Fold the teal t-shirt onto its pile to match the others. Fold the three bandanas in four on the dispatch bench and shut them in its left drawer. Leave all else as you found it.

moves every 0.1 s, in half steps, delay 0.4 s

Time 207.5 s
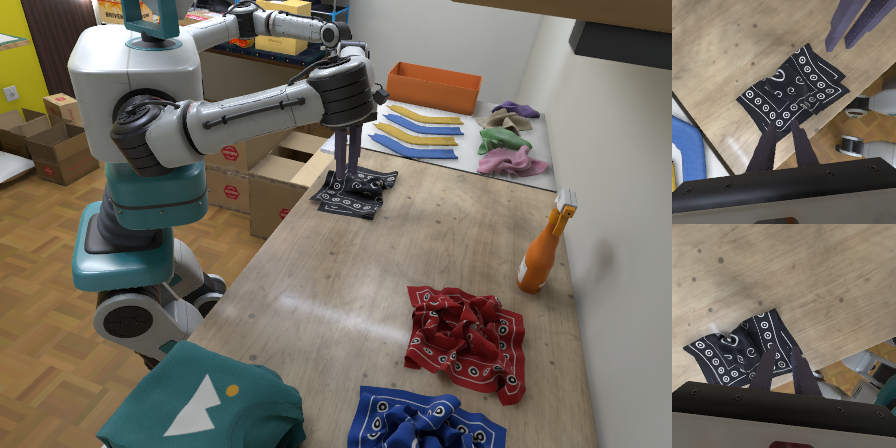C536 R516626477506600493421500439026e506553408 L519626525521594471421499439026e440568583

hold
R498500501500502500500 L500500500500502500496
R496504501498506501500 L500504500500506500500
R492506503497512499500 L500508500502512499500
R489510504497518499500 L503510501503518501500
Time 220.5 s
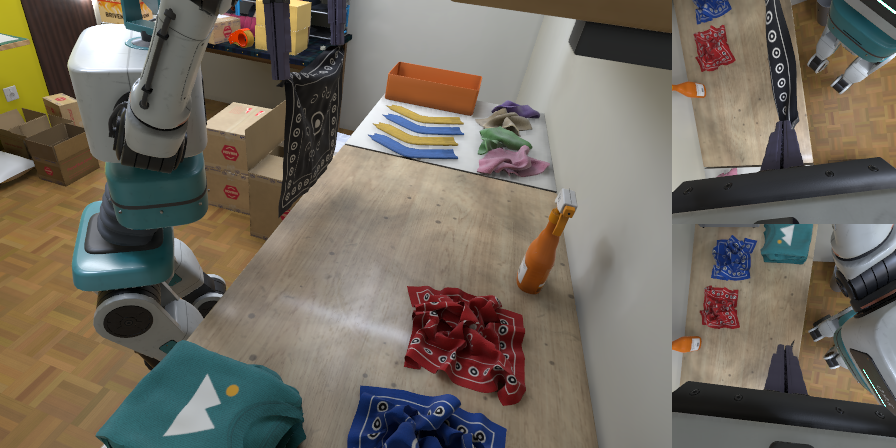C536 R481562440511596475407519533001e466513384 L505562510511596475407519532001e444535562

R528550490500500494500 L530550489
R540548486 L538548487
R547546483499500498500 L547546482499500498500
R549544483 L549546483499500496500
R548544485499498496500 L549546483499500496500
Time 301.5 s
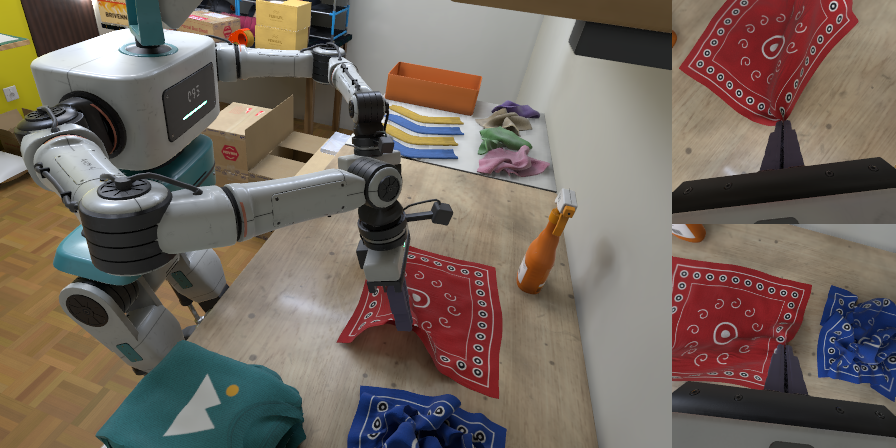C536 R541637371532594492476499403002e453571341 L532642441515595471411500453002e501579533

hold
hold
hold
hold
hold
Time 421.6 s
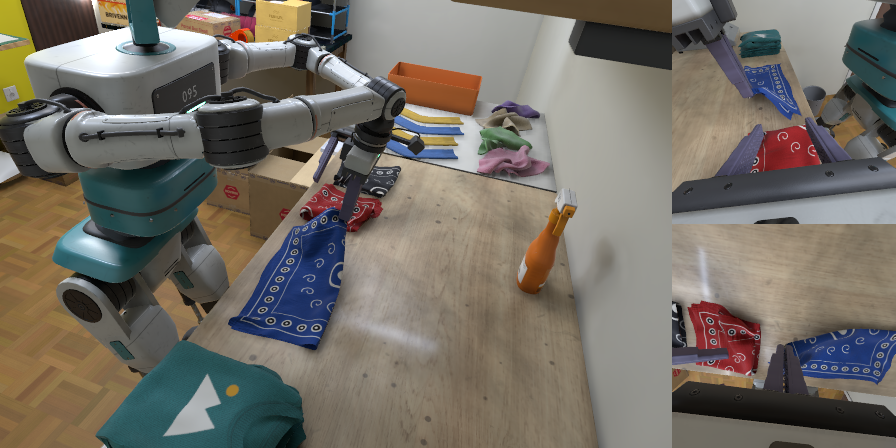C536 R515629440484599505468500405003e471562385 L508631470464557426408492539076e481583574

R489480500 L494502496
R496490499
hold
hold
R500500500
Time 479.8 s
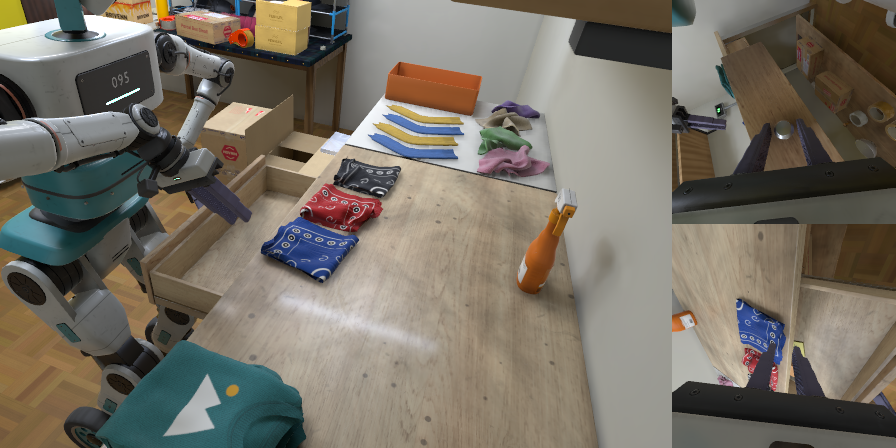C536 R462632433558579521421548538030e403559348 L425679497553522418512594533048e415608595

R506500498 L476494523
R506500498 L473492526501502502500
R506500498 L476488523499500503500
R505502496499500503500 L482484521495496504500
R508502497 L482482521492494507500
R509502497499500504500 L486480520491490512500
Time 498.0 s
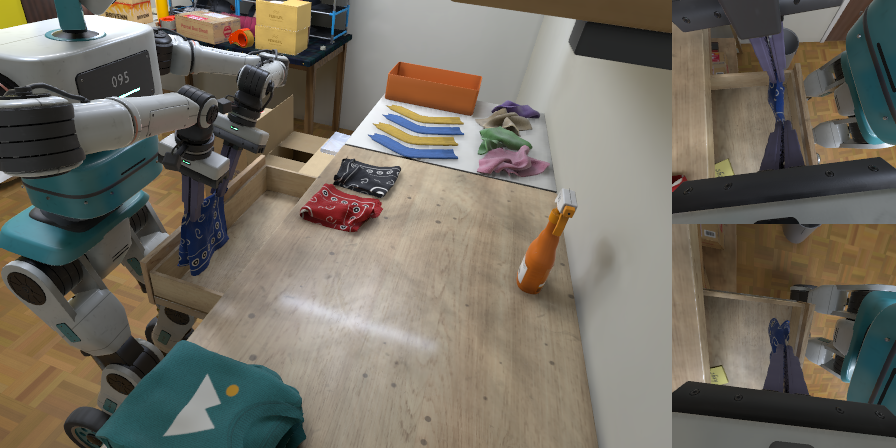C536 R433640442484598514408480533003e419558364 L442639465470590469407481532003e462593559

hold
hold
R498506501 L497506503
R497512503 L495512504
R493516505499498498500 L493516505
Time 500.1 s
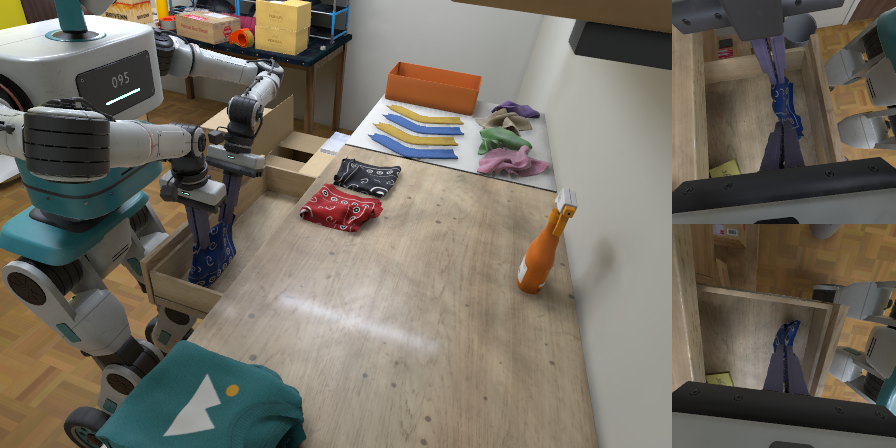C536 R438660443502600508406500533003e425563370 L446660465487592464406499533003e458600564

R528528490494500483500 L528530490494500483500
R526530491495500485500 L526532491495500485500
R526532491495500485500e511514513 L526532491495500485500
R528532490495500485500 L526532491494500483500
R526532491495500485500 L525532491494500483500
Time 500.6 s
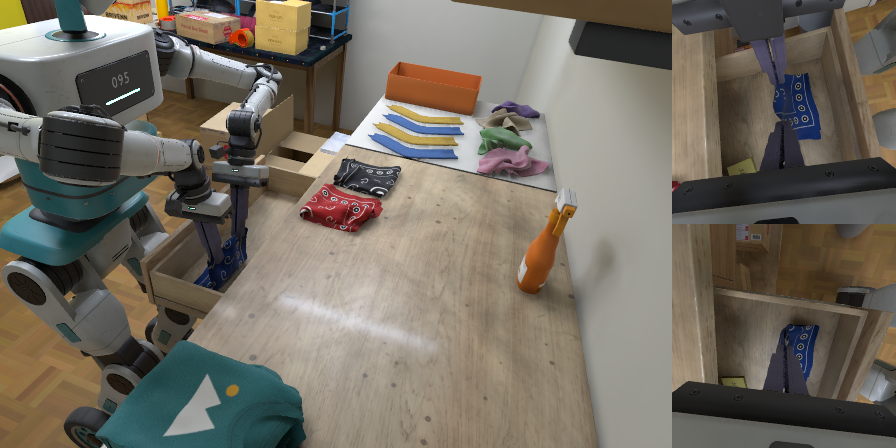C536 R446668440517598503407516533003e427566373 L454667462501591459407515533003e456604565

R525532491494500483500 L525534491495500485500
R526534491495500485500 L525532493495500485500
R525532491495500487500 L523530494493500487500
R521528493496500489500 L521528493495500491500
R517524494497500492500 L519524493497500492500
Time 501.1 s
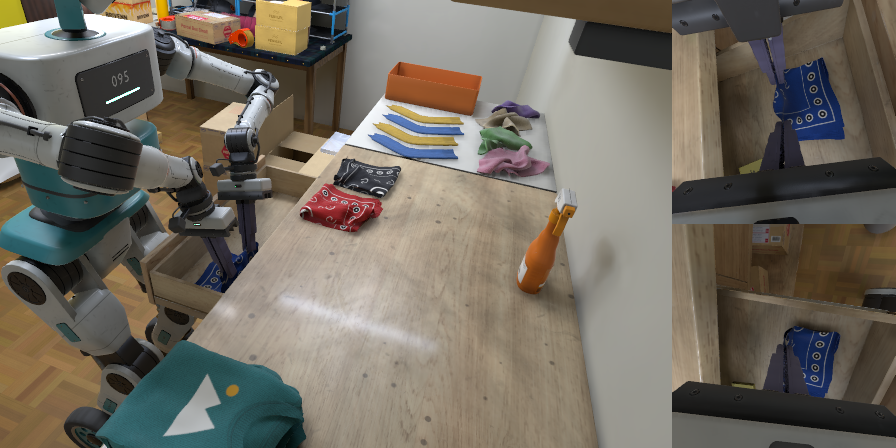C536 R453677437531595498410530532003e430571376 L461676460514588455410531532003e453609565

R515520495498498494500 L515520495497500492500
R511514496498500494500 L509516497498500494500
R508510497499500496500 L508512497
R504506499 L506506498499498498500
hold
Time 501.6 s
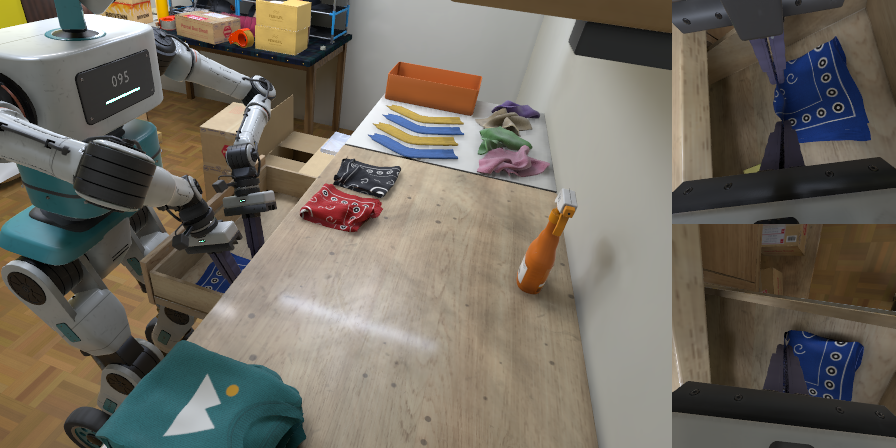C536 R460685435542591494414542530003e431579379 L467684458523584451414541531003e451613565

R500500500
hold
R500500500500500500531 L500500500500502500531
hold
hold
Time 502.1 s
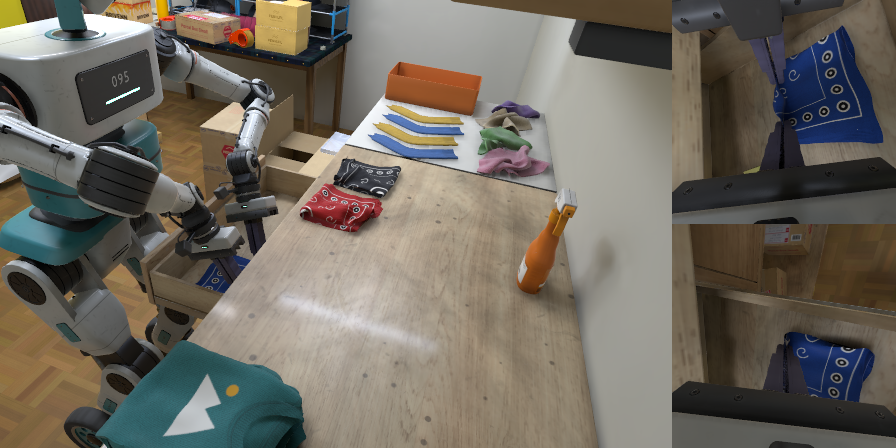C536 R461687435544589493415544529003e432581380 L469687457526583450415544529003e450615564

hold
hold
hold
hold
hold
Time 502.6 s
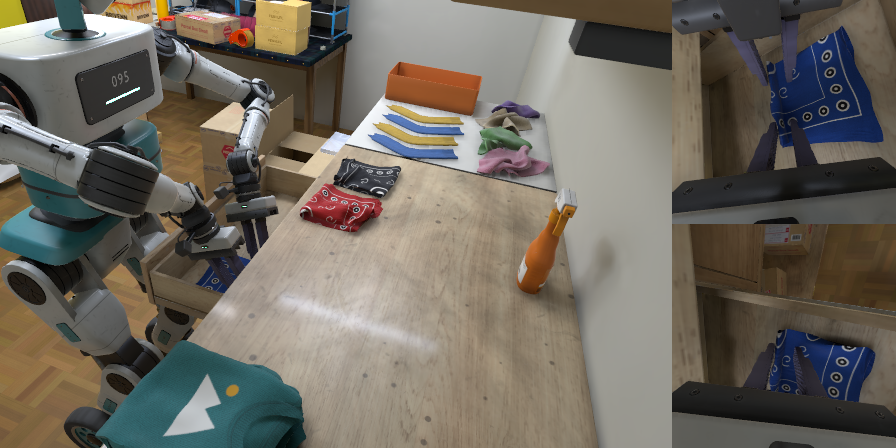C536 R461687435544590493415544529034e432581380 L469687457525583450415544530033e450615564

R496486501 L494486502
R490472501501500502500e501476496 L489470504501498502500
R484460503e498464494 L485458505501498504500e501494504
R483456506501500504500e496464495 L482454504501500504500e510478505
R485458505501500504500e495466493 L484458503501500504500
R486466503 L489466504
R492482503501502502500 L492480501
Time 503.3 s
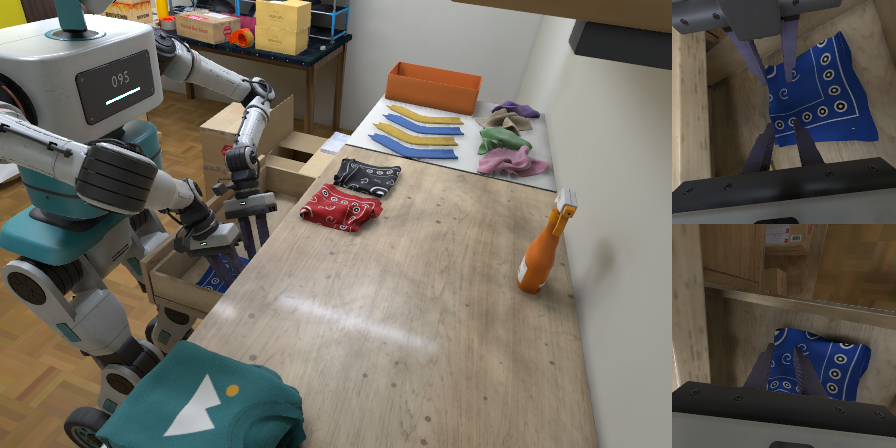C536 R460684435544590493415544529034e432579379 L468684458525583450415543530034e450614565

hold
hold
hold
L500500500
hold
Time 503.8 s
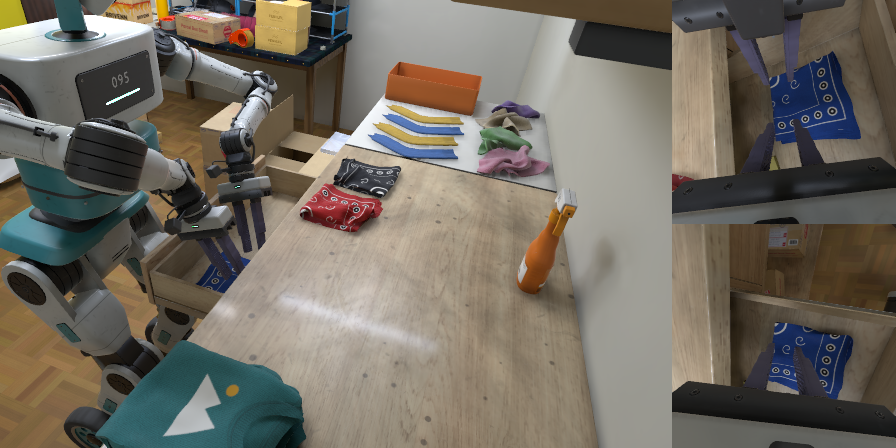C536 R457675436542591494414541530034e431572378 L464674459523584451414541530034e452610566

R499492503501498502516 L499494504501500502516
R498480507503498503500 L499480509502500506500
R496464514505500507500 L497462516505500507500
R493448522508500510500 L495448523508500510500
R491434529509498514500 L495434529509500514500
R492422530510498516500 L494422532510500516500
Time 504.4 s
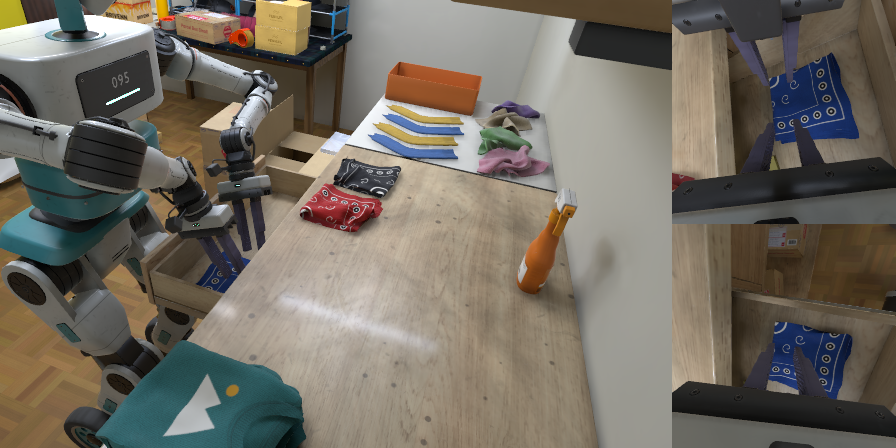C536 R457674436540591495413540530034e431571378 L464673459522585452413540530034e452610566

R496418535512498515500e482450491 L496420537510498518500
R502422537512498517500e485460493 L506422540510498518500
R518430540512498515500e492474501 L522432543510500516500
R537440546512500511500 L542442547510502511500
R551448550513502508500 L556450550510502509500
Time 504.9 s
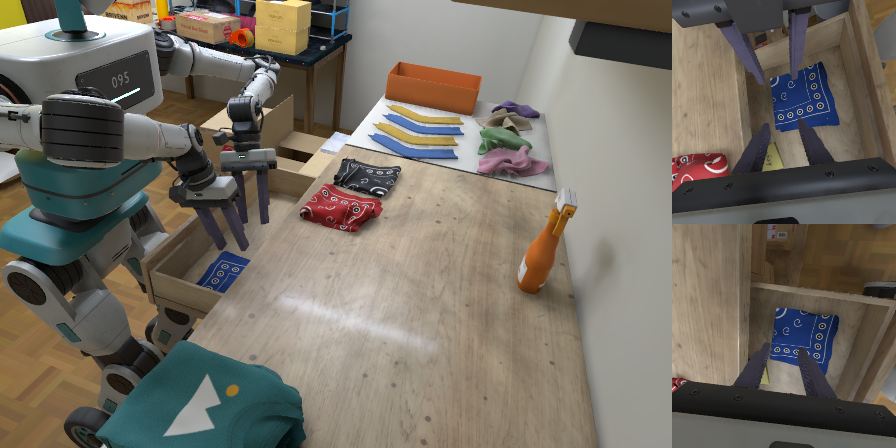C536 R455657443530595503409528532050e427561375 L462656466512590458409528532050e455599570

R560452551513502506500 L562454550510502509500
R564458550511502507500 L568460548509502507500
R567464546511502507500 L571468545510502505500
R574476542510502505500 L575480539508502506500
R580492534507502502500 L581494533508502504500e516488480
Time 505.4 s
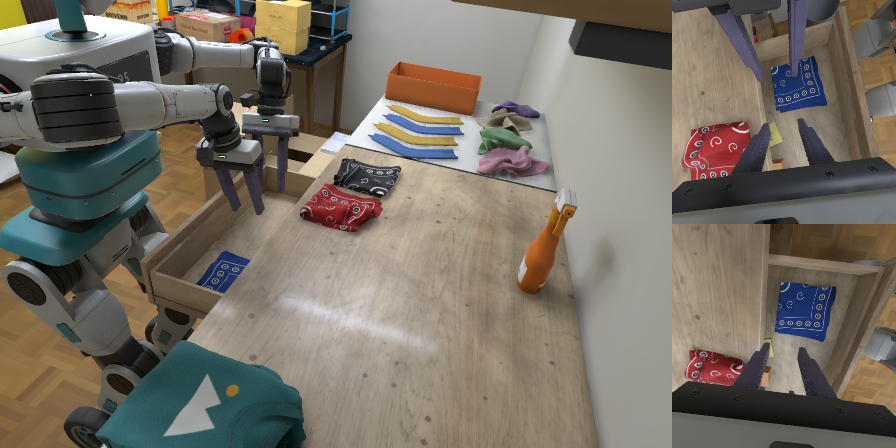C536 R463639456519597514407514534050e426555376 L472639479501594466407514534050e454588574

R580504529504502501500 L583504526505502502500
R576508522504504501500 L576508522504502501500
R563508516504504501500 L561508517504502501500
R546506511 L546506511
R528502507 L528504507
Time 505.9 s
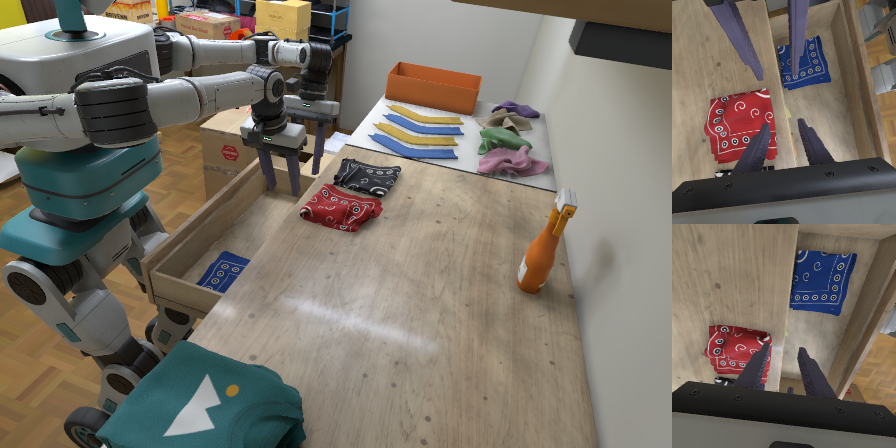C536 R483633467514597522407506536050e432560388 L493633490495596473407506537050e457584571

L512502504
hold
hold
hold
R502512499 L500512500
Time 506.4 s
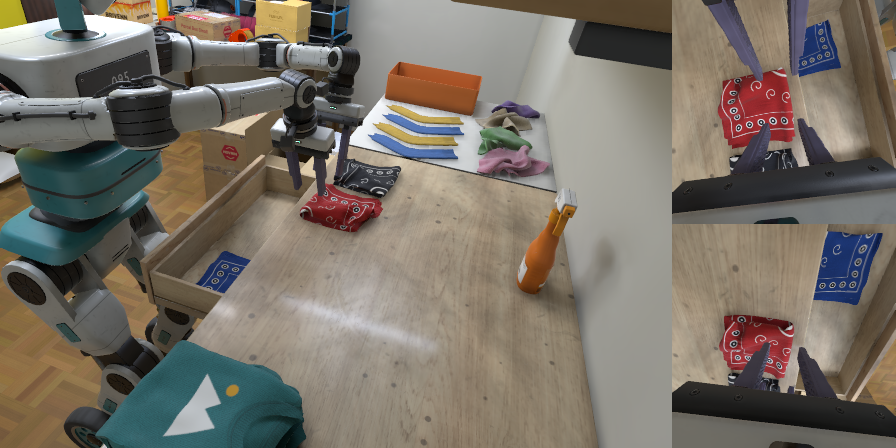C536 R496634471513596524408504538050e436565399 L505634494493597475408504539050e461584565

R502524499 L500526500
R500536500502500499500 L499536498
R500542500 L499540498502500499500
R501546497 L499542498
R501542497 L499544498
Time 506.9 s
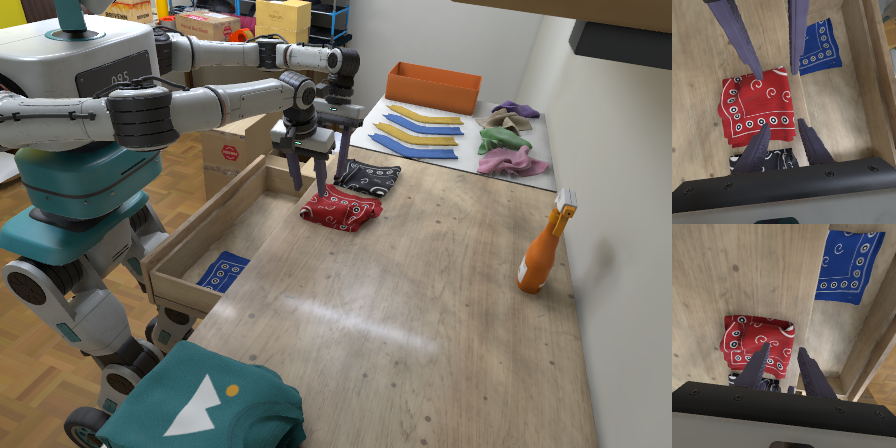C536 R496636471514596524408504538050e436566399 L506636494494597475408504538050e460584565

R501536497500502500500 L500538500
R500528500 L500530500
R500516500 L500516500
hold
hold
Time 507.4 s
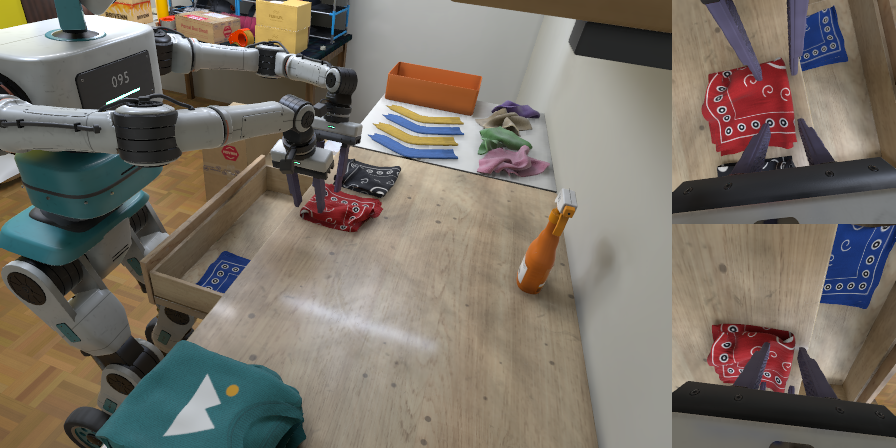C536 R496647470514596524408504538050e437571398 L505647493494597476408504539050e460589565

R500500500
hold
R500504500 L498502501
R501506502 L497504499
R501508502
R501510502 L500504500
hold
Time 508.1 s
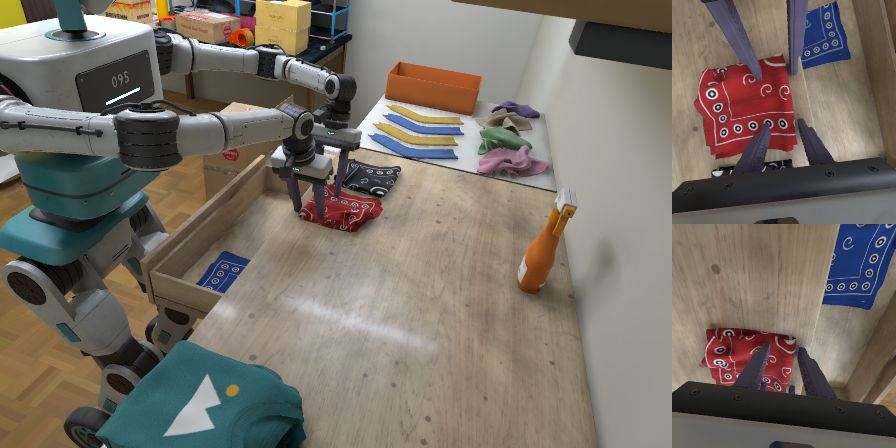C536 R496650470515596524408504539050e437573398 L505650493494597476408504539050e460590565

R501508502 L502506499
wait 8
R501508502500500500491 L500506500500500500491
hold
hold
hold
R501508502500500500491
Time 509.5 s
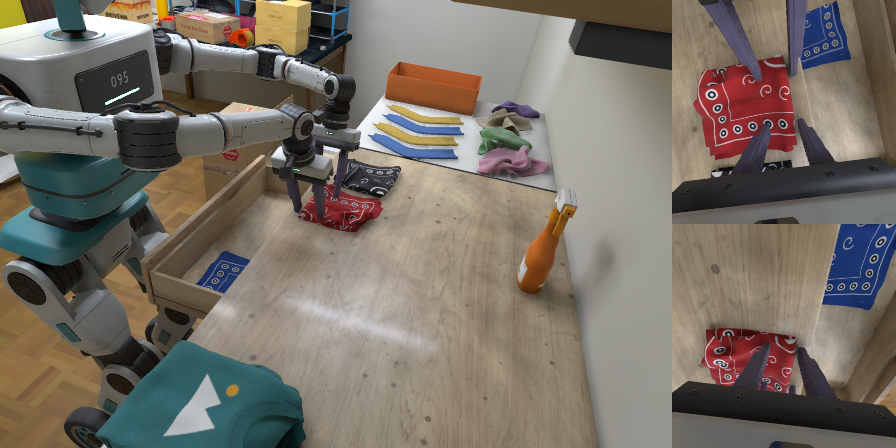C536 R496650470515596524408504539050e437574399 L505650493495597476408504538050e460590565

L500506500501500502491
R498508501501500502491
R498510501 L500508500501500502491
R498512501501500502491
L499508503501500502491
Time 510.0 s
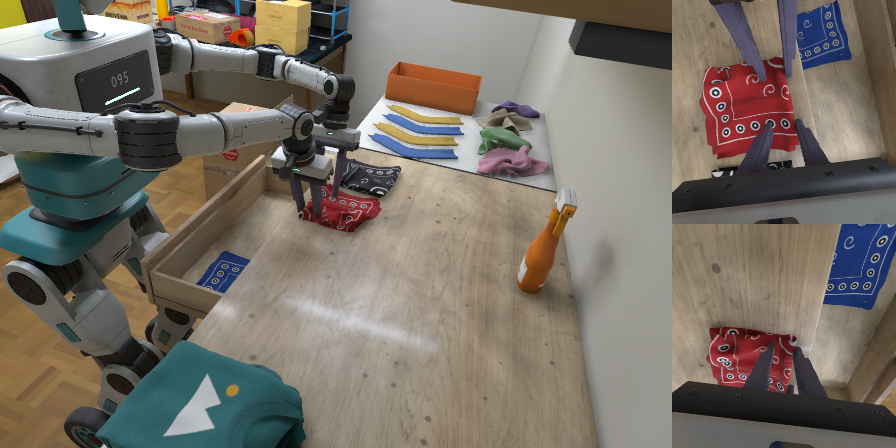C536 R496650470515596524408505539033e437574399 L505650493495597476408505538041e459590566

R496512501499500503492
L499508503501500502493
R498512501501500502496
L501510502501500502496
R499512498499500503497
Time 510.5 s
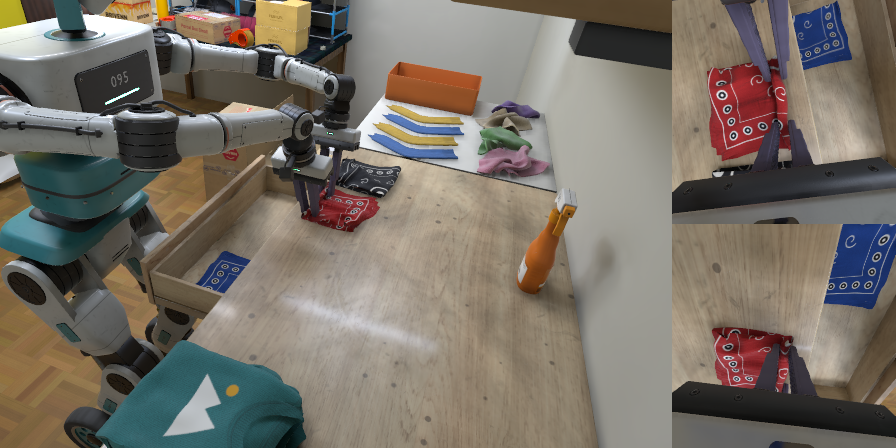C536 R497650470516596525408505539017e437574398 L505650493495597476408505538016e460590565

L501510502503500501497
hold
R501514497 L499508503501500502497
R502514499500500500497 L499508503501500502497
L501510502501500502497
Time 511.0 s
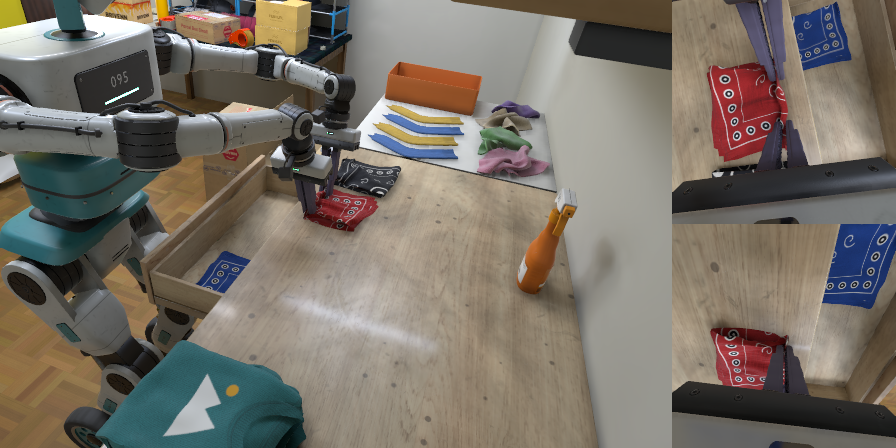C536 R496650471515596525408505539003e437574399 L505650493495597475408505538009e459591565

R501514497
L501510502503500501497
hold
hold
hold
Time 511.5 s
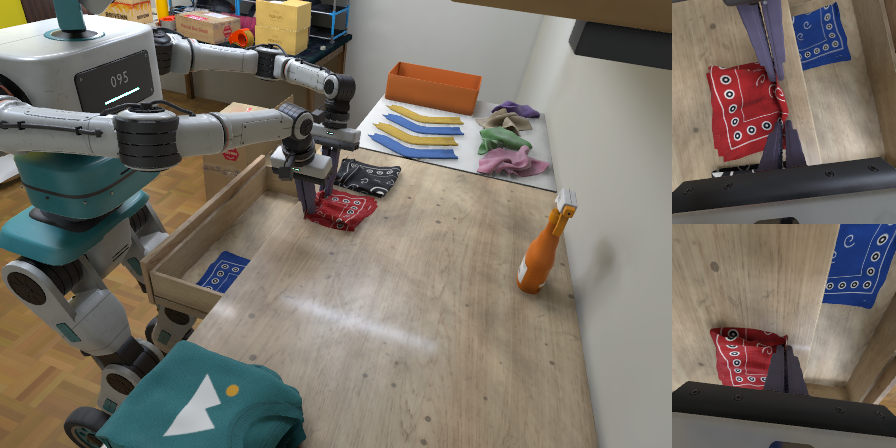C536 R496650471515596525408505539002e437574399 L505650492495597475408505538006e459591565

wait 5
R499500498499500504500 L499494503
R497484499 L496478501501500504500
R492464501499498504500 L492460501502500506500
R484450502499498504500 L484450502
R477448502499498504500 L477448502501498502497
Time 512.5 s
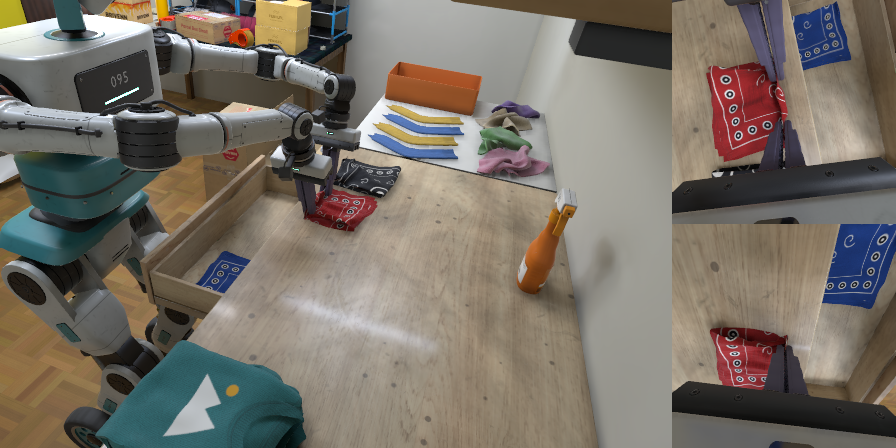C536 R496650471515596525408504539002e437574399 L505650493494597476408504538004e460590565

R478450504501498504500 L475452502501498504500
R480458503 L480458503503498503500
R485468501501498502500 L484468502
R490484501 L490482501
hold
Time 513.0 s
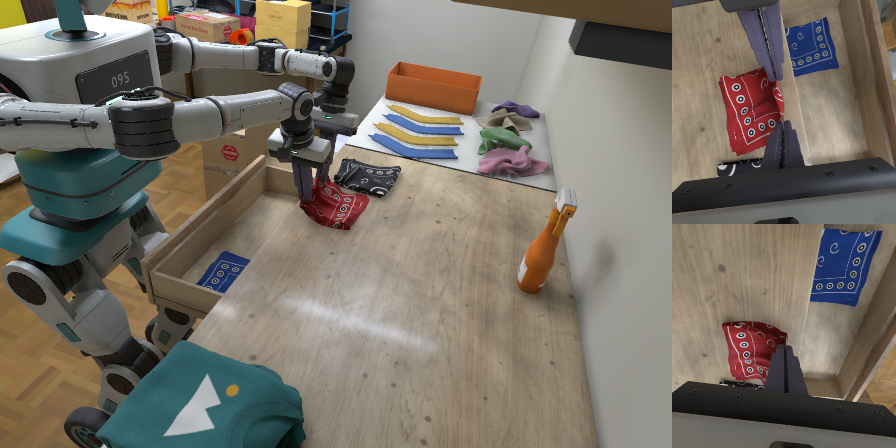C536 R492639471511596525407501538002e436569398 L501639493492597477407501538003e460587566

R500500500
hold
hold
hold
R496496499 L494496500
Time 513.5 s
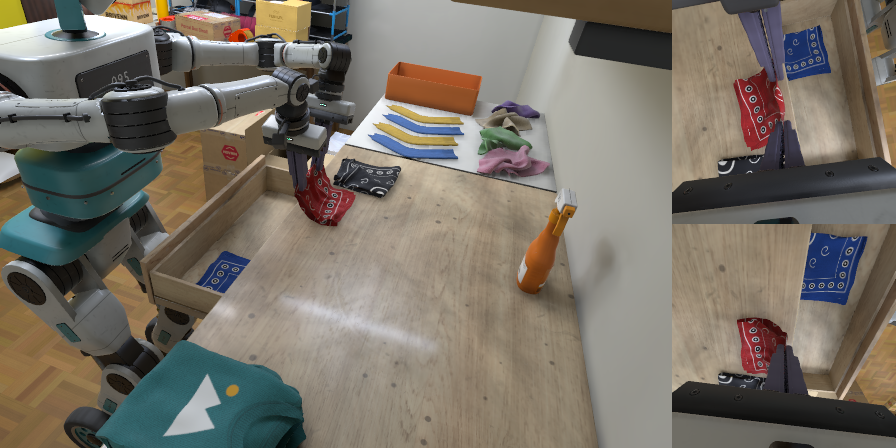C536 R490633472510596525407500537002e436565396 L498633494491597478407499537003e460584566

R487488500 L487490500
R481478500500498500500 L481480500500498500500
R475472502 L475474500500496500500
R471468502500498500500 L469468502502496499500
R466464501500496500500 L465464502
R465464502 L462464501502498499500
R463466502 L460470501500496500500
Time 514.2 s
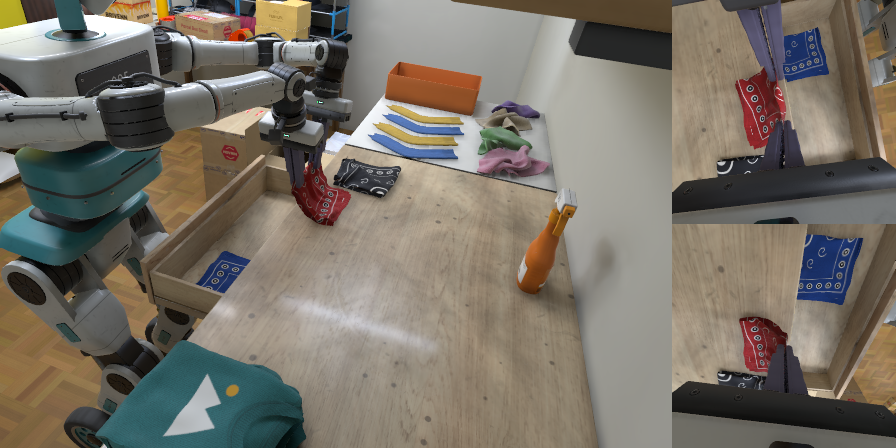C536 R487631472510596525407500536002e435563395 L496631493491597478407500537003e459584567

R458478502500498500500 L458478502e488486519
R458490500 L458490500
R466508499 L465508497500500500500
R478522499499500498500 L476524498499500498500
R489540500 L489538500499500498500
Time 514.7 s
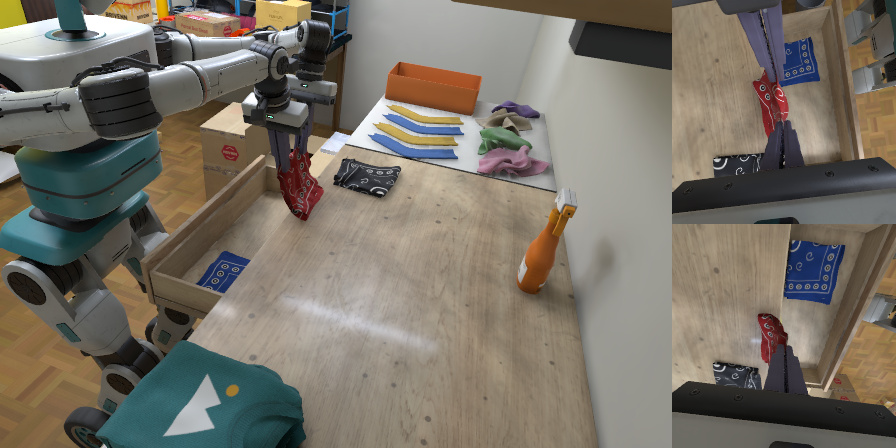C536 R478621472509596526406500534002e433557391 L486622494493598479406501533003e457581571

R497548499499500496500 L498548501499500496500
R504552499498500494500 L504554499498500494500
R506552498498500494500 L504552499498500494500
R504548499498500494500 L504546499498500494500
R502542499e503508503 L504540499
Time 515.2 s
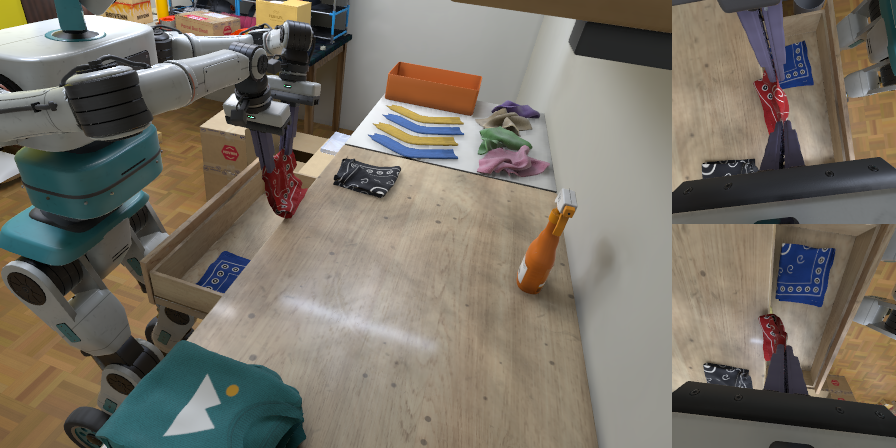C536 R471625472511596525406502533002e431557387 L478625494495598479406502533003e454581574

R502530499499500496500 L504530499499500496500
R502518499 L502520499
R500510500 L500510500
hold
hold
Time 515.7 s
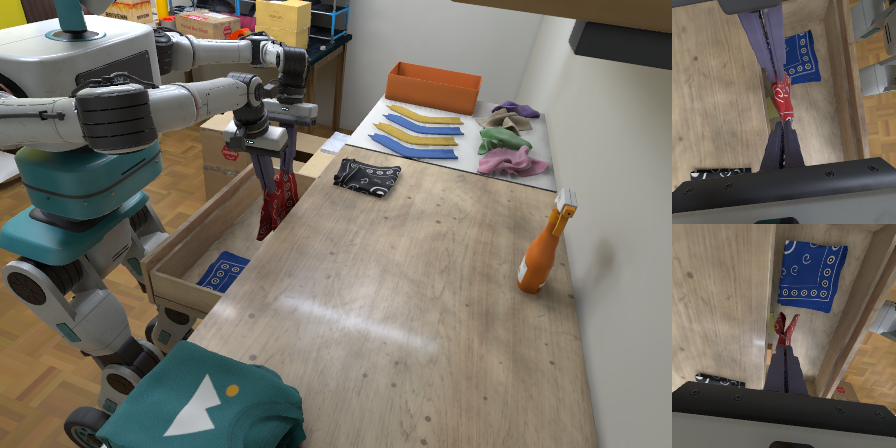C536 R471638472515596524406506533002e433561387 L479638493499597477406507533003e452586577

hold
hold
hold
hold
hold
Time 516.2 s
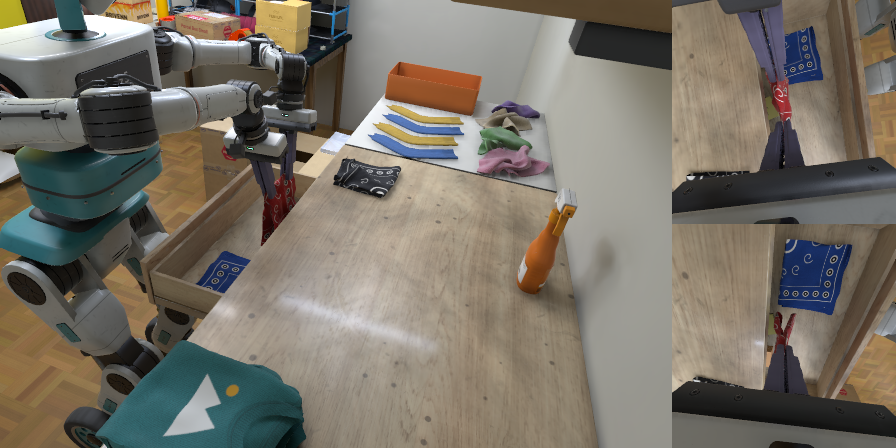C536 R472641472516596523406508534002e433562387 L479641493500597477406508533003e451587578

hold
hold
hold
hold
hold
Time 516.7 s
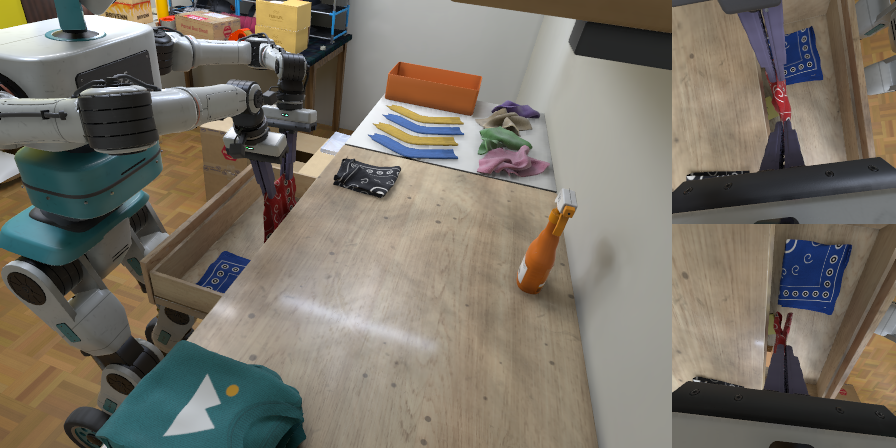C536 R472641472516596523406508534002e433562387 L479641493500597477406508533003e451587578

hold
hold
hold
hold
hold
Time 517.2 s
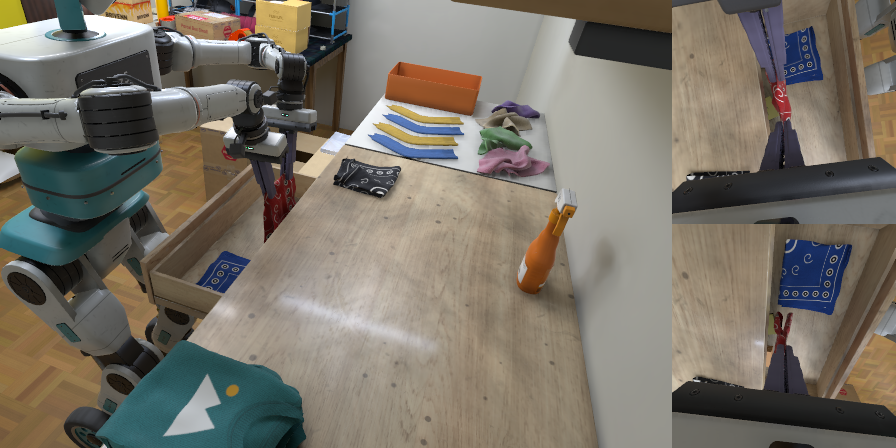C536 R472641472516596523406508534002e433562387 L479641493500597477406508533003e451587578

hold
hold
hold
hold
hold
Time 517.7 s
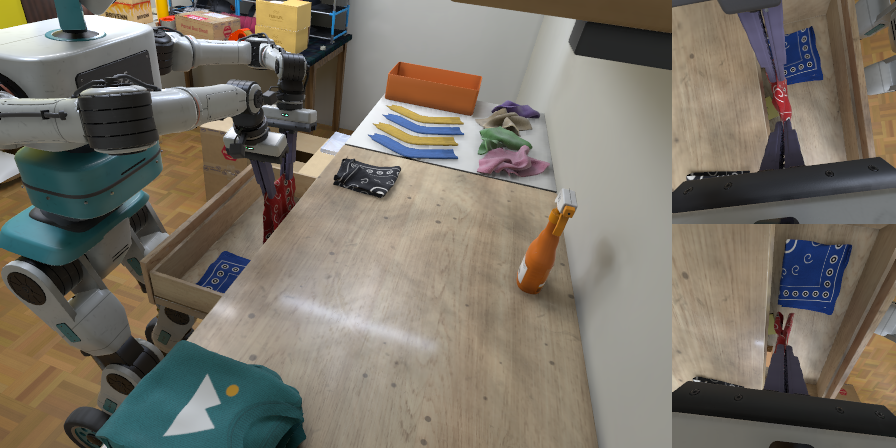C536 R472641472516596523406508534002e433562387 L479641493500597477406508533003e451587578

hold
hold
hold
hold
hold
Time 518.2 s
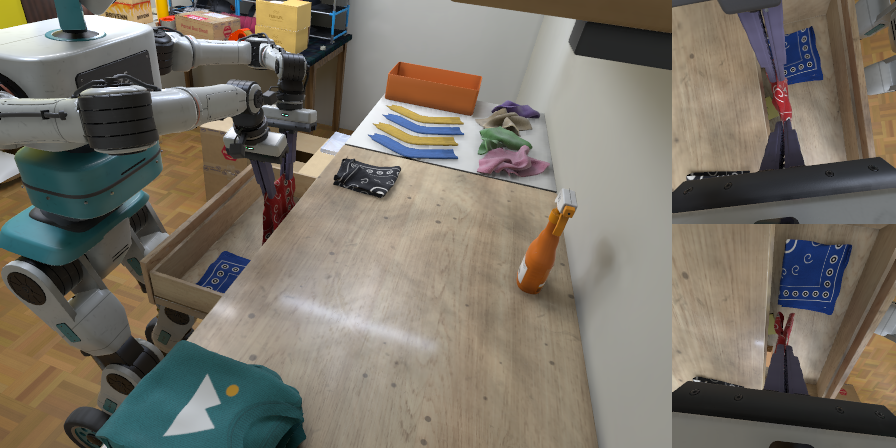C536 R472641472516596523406508534002e433562387 L479641493500597477406508533003e451587578

hold
hold
hold
hold
R504506499499500498500 L502506499
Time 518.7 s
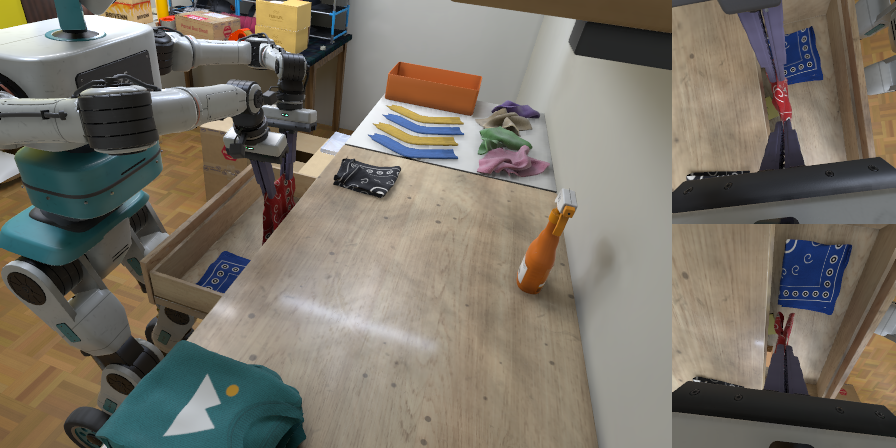C536 R472641472516596523406508534002e433562387 L479641493500597477406508533003e451587578

R508512497 L506512500499500498500
R509518497 L510518499
R513522493499498498500 L514522497
R513528493 L513528495499500498500
R511532496499500498500 L509532497
R500534500501500502500 L500534500503498501500
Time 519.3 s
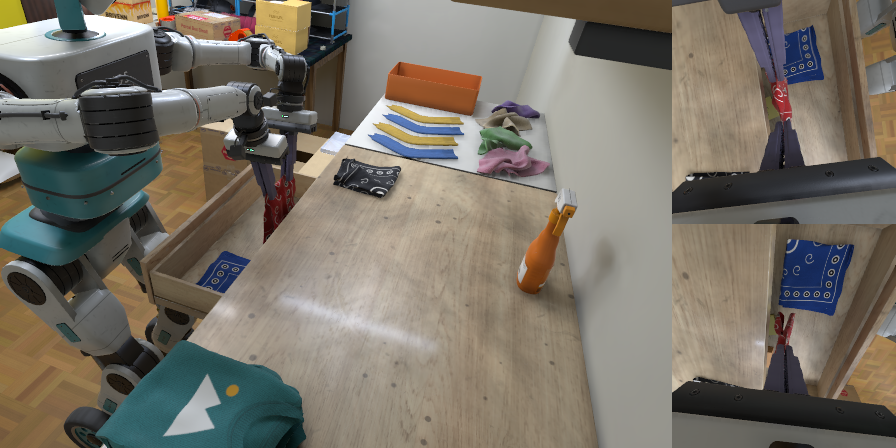C536 R472642471517596523406508533002e433562388 L480642493500597476406508533003e451587578

R491536503502500506500 L491536503502498506500
R479536507503500509500 L477536508503500508500
R470536511504500511500 L470536512503500509500
R466534512504500511500 L466536512504500511500
R466534512504500511500 L466534512505500513500
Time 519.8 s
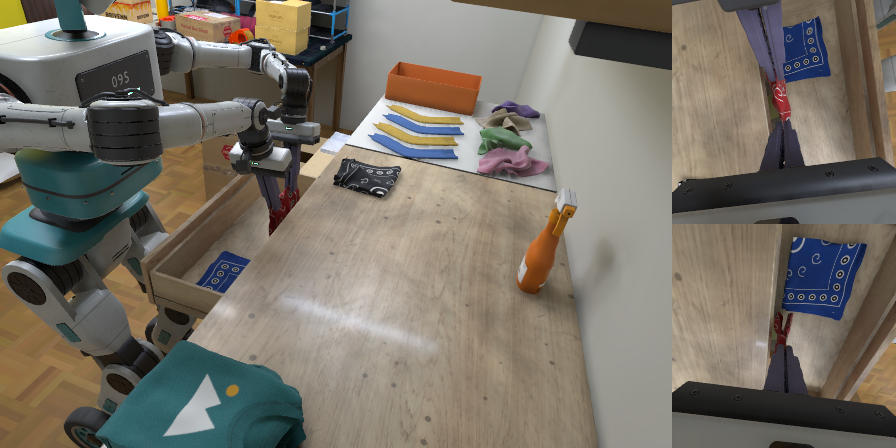C536 R475650470517596523406509533002e434567388 L482650492501597477406508533003e451590577

R466534512504500511500 L466534512505500513500
R466534512505500513500 L466534512505500513500e498504501
R464534513505500513500 L464534513505500513500
R466534512505500513500 L467532514505500513500
R466534512505500513500 L467534514505500513500
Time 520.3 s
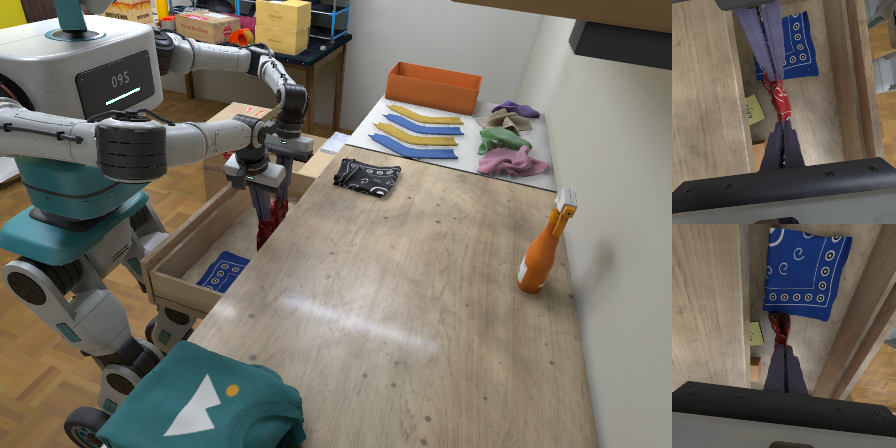C536 R467659473507596526406498533002e435574388 L475660495491598480405498533003e450593577

R468534511505500513500 L468534511505500513500
R468534511505500513500 L468534511505500515500
R468536511505500515500 L468534511505500515500
R468536511505500515500 L468536511505500513500
R470536511505500513500 L470536511505500513500
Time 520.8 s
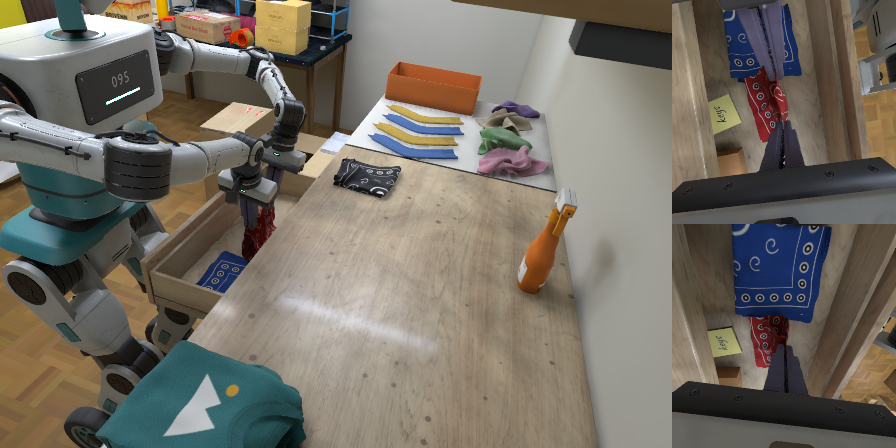C536 R458669476496595530407485533002e435582389 L465669499480597484406486532003e449596578

R472534510504500511500 L472534510504500511500
R473532507503500509500 L474532509503500509500
R479528505503500508500 L477528508503500509500
R483524506503500508500 L483522506503500508500
R487516505502500506500 L487516505502500506500
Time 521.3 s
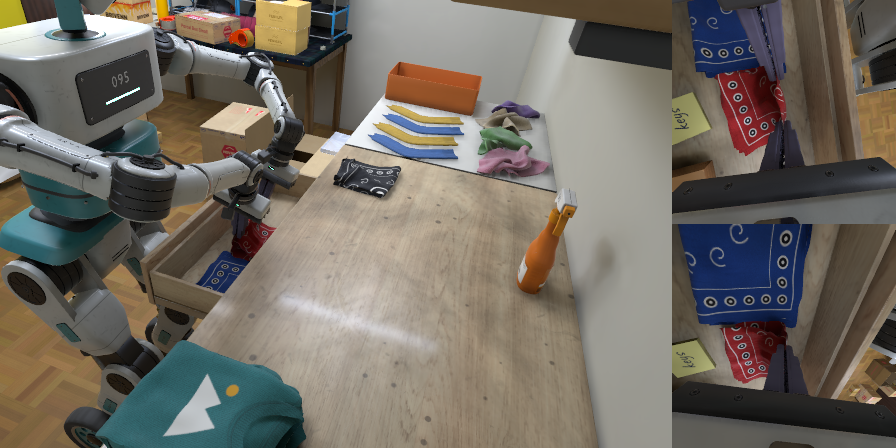C536 R448679480482592535410471531002e434593390 L456680502466593489410471531003e448601576

R491512503501500504500 L491512503501500504500
hold
R498502501
L500500500
hold
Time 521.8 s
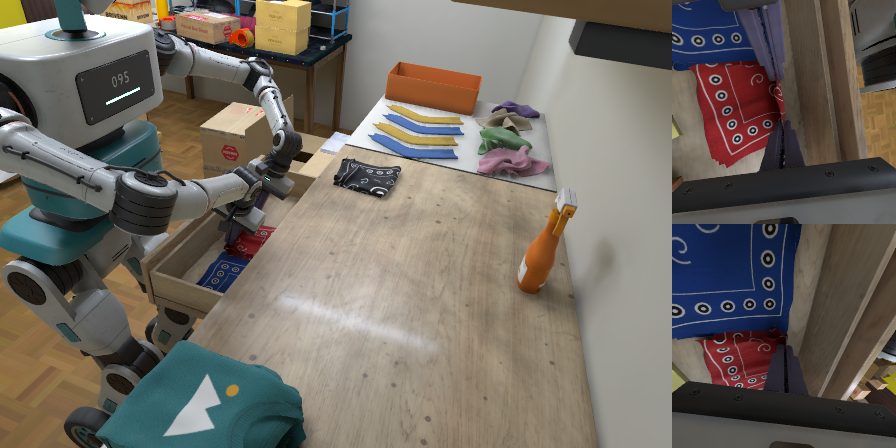C536 R443686481476590537412464531002e433598391 L451686504459591491412464530003e448603575

R500500500500500500531 L500500500500500500531
hold
hold
hold
hold
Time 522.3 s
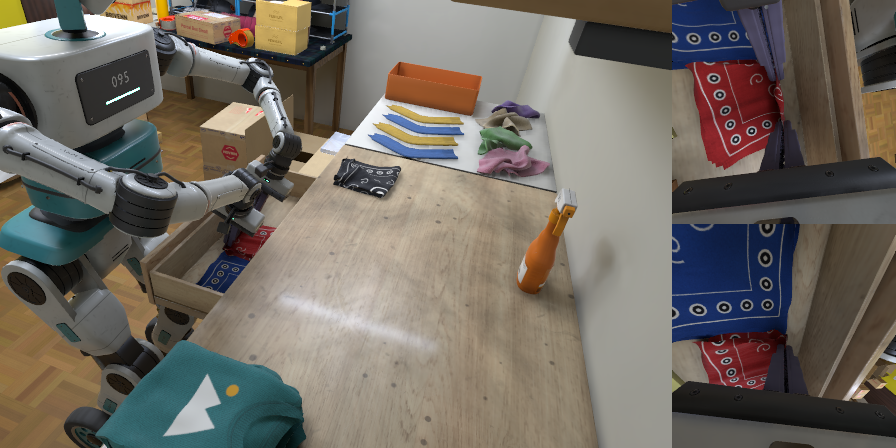C536 R443686481476590537412463531002e433599391 L450687504459591491412463530003e448603575

hold
hold
hold
R506484498 L506486498
R511468496 L511470496499500498500
